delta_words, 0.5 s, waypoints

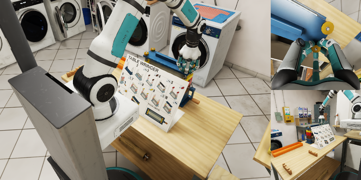R 275 620 859, 0 100 0, 33 0 -94, 23, tips 0 -18 146, 18 -5 146, 13 16 146, -12 16 146, -18 -6 146. Base. Camera 879, 0 67 75, 100 1 0

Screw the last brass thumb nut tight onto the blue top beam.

R up 1 cw 55 close 14t500520488i472507481m480479482r516477482l525512482 B500501500
